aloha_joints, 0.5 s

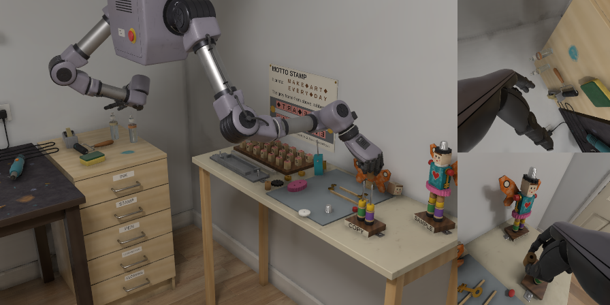R joints -2 33 88 0 -67 89, 453 -568 963, 24 9 -97, 23 -97 -4, 7, tips 14 31 124, 22 62 125, 5 44 67, -12 41 59, -27 38 54. L joints -55 15 122 -47 -92 33, 23 484 1012, -69 59 -42, -71 -66 24, 96, tips 15 12 123, 26 -105 124, 5 -106 125, -16 -106 122, -40 -102 103. Torso joints 788. Base. Camera -751 -1592 1643, 51 78 -37, 83 -56 -3
[-0.962, 0.267, 2.136, -0.828, -1.610, 0.567, 1.00, 0.015, 0.012, 0.123, 0.026, -0.105, 0.124, 0.005, -0.106, 0.125, -0.016, -0.106, 0.122, -0.040, -0.102, 0.103, -0.034, 0.584, 1.537, 0.007, -1.173, 1.551, 0.07, 0.014, 0.031, 0.124, 0.022, 0.062, 0.125, 0.005, 0.044, 0.067, -0.012, 0.041, 0.059, -0.027, 0.038, 0.054, 0.788, 0.000, 0.000, 0.000]

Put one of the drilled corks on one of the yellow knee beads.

[-0.961, 0.266, 2.135, -0.831, -1.610, 0.566, 1.00, 0.015, 0.012, 0.123, 0.026, -0.105, 0.124, 0.005, -0.106, 0.125, -0.016, -0.106, 0.122, -0.040, -0.102, 0.103, -0.384, 0.987, 1.636, 0.343, -0.869, 1.601, 0.00, 0.017, 0.041, 0.121, 0.021, 0.053, 0.123, 0.005, 0.045, 0.064, -0.012, 0.042, 0.057, -0.027, 0.039, 0.052, 0.788, 0.000, 0.000, 0.000]
